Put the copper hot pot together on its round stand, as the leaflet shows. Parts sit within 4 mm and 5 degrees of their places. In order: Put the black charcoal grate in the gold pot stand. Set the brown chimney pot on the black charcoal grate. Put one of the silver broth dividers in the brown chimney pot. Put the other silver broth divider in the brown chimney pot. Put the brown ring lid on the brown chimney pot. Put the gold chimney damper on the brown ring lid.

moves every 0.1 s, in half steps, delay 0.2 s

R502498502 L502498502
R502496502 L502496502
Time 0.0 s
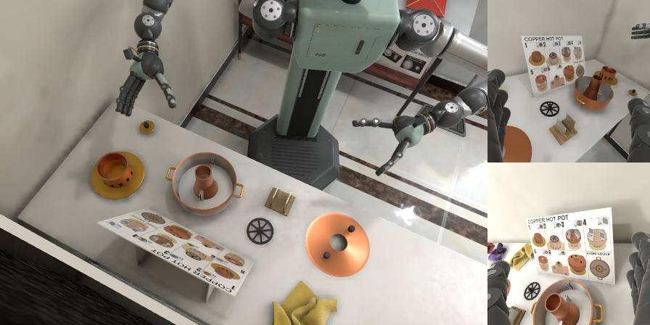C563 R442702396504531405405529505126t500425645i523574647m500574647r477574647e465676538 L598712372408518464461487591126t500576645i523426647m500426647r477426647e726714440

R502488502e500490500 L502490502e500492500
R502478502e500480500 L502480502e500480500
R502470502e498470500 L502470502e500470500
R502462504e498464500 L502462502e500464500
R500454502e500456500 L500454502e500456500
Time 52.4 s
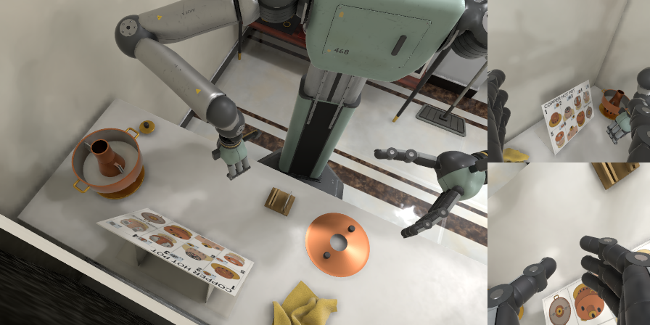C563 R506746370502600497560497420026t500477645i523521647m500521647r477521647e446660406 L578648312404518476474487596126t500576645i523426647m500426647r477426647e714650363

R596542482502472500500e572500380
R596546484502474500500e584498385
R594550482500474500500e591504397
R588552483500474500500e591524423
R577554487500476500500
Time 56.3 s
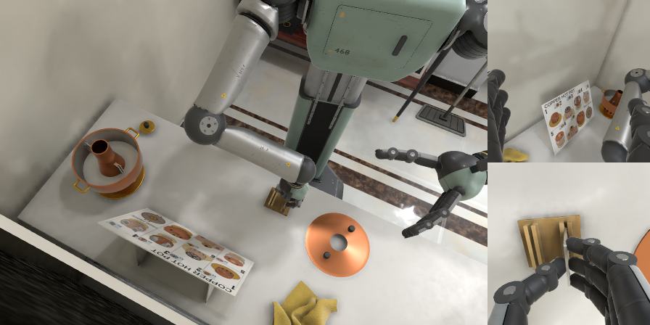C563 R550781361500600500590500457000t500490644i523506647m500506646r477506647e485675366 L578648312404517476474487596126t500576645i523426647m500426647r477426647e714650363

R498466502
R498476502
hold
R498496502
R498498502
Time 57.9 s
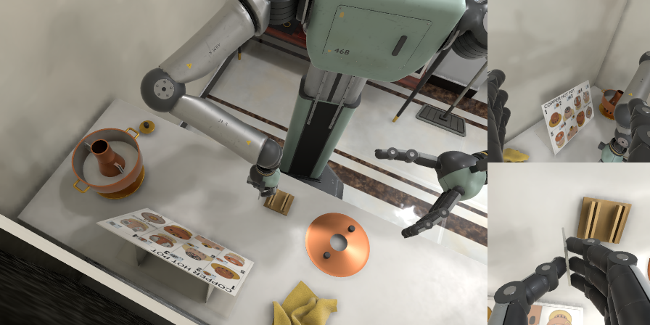C563 R521766364502600500599498485000t500490645i523506647m500506646r477506647e456657386 L578648312404518476474487596126t500576645i523426647m500426647r477426647e714650363

R398468513500470498500
R398466513500470498500
R397466513500470498500
R397466513500470498500
R399468511500470498500
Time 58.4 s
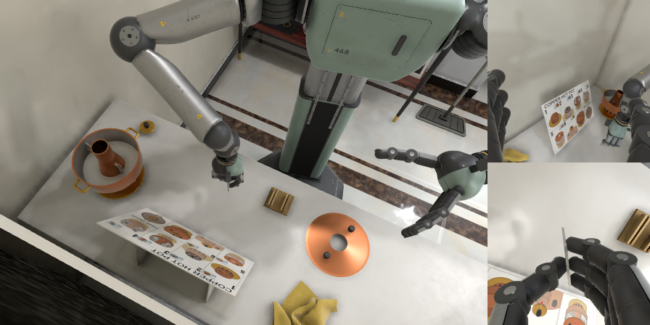C563 R493757368504600501599496512000t500490644i523506647m500506646r477506647e442646412 L578648312404518476474487596126t500576645i523426647m500426647r477426647e714650363

R399468511500468500500
R399468511500468500500
R398468513500470500500
R398470513500470498500
R397472513500470498500
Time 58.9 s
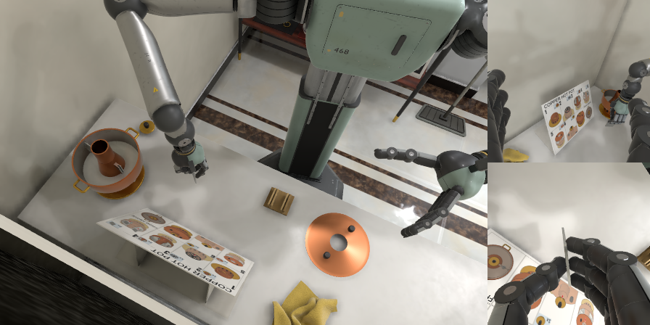C563 R465749371505600502592495540000t500490644i523506647m500506646r477506647e439642432 L578648312404518476474487596126t500576645i523426647m500426647r477426647e714650363

R395472511500470500500
R395474511500470500500
R397476511500468500500m500496499r500491496
R397482511500468500500
R399490511500470500500e500492478 Le498502496
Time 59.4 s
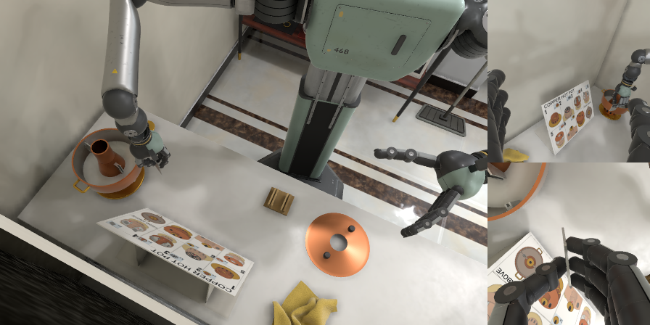C563 R436742375506600504577493563000t500490644i523506647m500506646r477506647e439641439 L578648312404518476474487596126t500576645i523426647m500426647r477426647e714650363

R409502512502474500500
R427512508500476502500
R457526506502482502500
R482522502500490502500
R496510504500496502500
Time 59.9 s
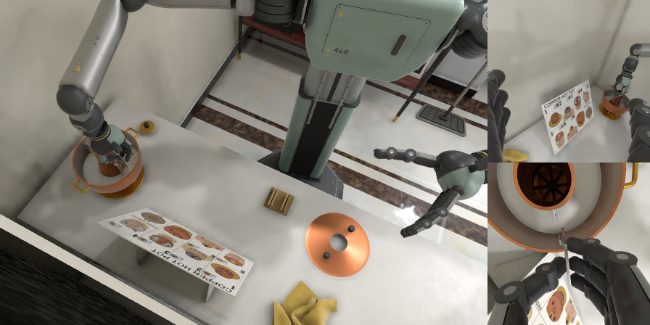C563 R412743377505600506559492580000t500490645i523506647m500506646r477506647e439641432 L578648312404518476474487596126t500576645i523426647m500426647r477426647e714650363

hold
hold
hold
hold
hold
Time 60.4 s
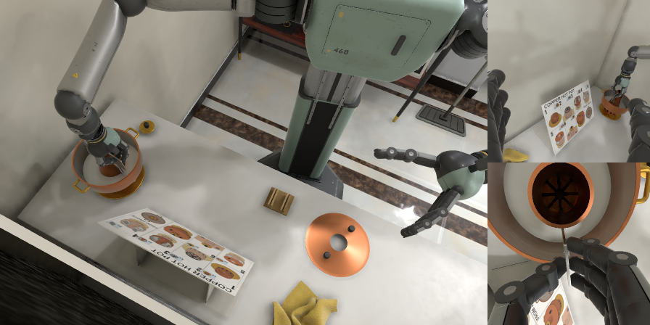C563 R411745378504600506557493582000t500490645i523506647m500506646r477506647e439641432 L578648313404518476474487596126t500576645i523426647m500426647r477426647e714650363

R506498499
hold
hold
hold
R504502504500498500500
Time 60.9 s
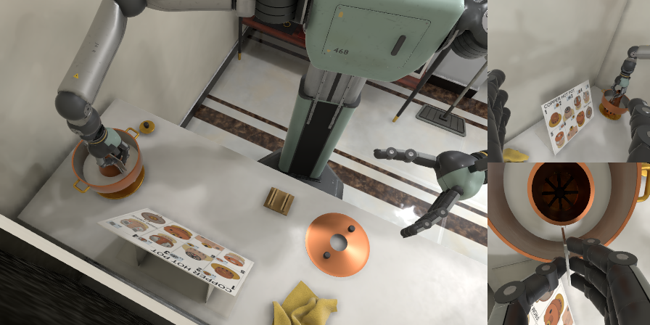C563 R411745377504600506557493582000t500490645i523506647m500506646r477506647e439641432 L578648312404518476474487596126t500576645i523426647m500426647r477426647e714650363

R506510504
R506514503
R504516500
R502514502
R502512502
R502510502500500500500
